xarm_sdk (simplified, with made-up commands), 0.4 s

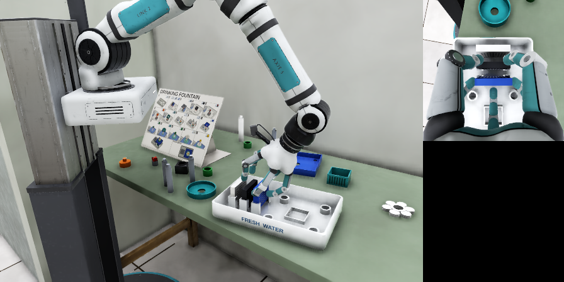R 477 -119 89, -46 32 -83, 89 11 -45, 71, tips 0 -43 146, 40 -13 147, 27 36 147, -25 35 147, -42 -14 147. Base. Camera 340 -921 506, 1 94 -34, 100 -3 -4
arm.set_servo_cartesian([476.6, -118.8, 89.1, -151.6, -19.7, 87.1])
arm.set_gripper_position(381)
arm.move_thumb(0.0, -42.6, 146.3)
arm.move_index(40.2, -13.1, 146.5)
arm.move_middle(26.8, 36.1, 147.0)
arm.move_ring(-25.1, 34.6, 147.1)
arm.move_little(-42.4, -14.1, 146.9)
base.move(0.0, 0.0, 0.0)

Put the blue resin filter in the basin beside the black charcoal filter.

arm.set_servo_cartesian([477.0, -118.6, 78.0, -151.7, -19.7, 87.1])
arm.set_gripper_position(300)
arm.move_thumb(0.0, -42.8, 146.3)
arm.move_index(40.0, -12.6, 146.5)
arm.move_middle(6.8, 18.1, 138.9)
arm.move_ring(-25.2, 35.1, 147.1)
arm.move_little(-19.3, -1.1, 137.9)
base.move(0.1, 0.1, 0.0)
